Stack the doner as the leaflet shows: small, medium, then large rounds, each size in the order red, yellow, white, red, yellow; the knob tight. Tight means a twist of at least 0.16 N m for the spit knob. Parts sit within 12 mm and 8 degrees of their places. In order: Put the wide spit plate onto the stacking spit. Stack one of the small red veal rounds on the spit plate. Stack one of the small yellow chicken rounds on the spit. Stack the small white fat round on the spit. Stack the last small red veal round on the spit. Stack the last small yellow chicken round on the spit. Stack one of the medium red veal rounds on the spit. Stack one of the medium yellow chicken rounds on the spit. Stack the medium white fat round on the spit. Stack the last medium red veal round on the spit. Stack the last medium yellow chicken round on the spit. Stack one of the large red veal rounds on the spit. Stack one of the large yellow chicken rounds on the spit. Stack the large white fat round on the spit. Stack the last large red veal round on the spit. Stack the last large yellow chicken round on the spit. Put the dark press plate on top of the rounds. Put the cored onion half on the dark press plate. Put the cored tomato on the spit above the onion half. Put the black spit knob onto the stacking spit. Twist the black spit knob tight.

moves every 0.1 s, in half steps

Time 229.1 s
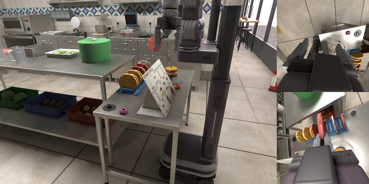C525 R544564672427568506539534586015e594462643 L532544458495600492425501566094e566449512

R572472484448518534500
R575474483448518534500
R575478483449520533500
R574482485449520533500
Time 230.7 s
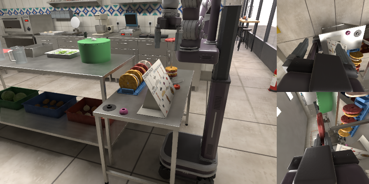C525 R584564663400507499507600500015e642492663 L532544458495600492425501566094e566449512

R500516500
R500528500
R500542500
R498564499
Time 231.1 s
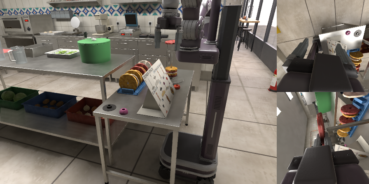C525 R584570664400507499507600500015e643498666 L532544458495600492425501566094e566449512

R498584499
R498598499
R498608499
R498614499
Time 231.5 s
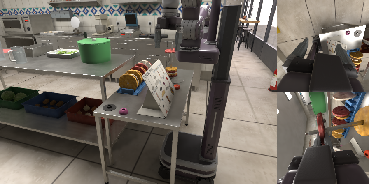C525 R584591664400506499506600500015e647520670 L532544458495600492425501566094e566449512

R497614498
R497606498
R498596499
R498574499
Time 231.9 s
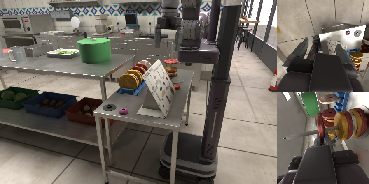C525 R584613664400506499506600500015e646544670 L532544458495600492425501566094e566449512

R498550499499500497510
R498526499501500498505
R498510499
R498502499
